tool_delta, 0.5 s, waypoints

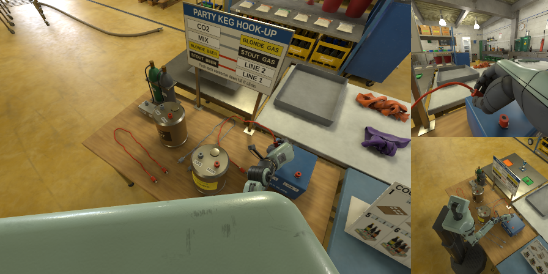R 336 740 488, 14 67 73, 92 -36 16, 15, tips 21 42 147, 30 76 149, 8 75 149, -14 52 67. Base. Head 84 54. Camera 963, 0 81 59, 100 0 0

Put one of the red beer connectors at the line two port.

R421565423478540541485t501517494i499491497m499490496r500500500 B500500500 E500500
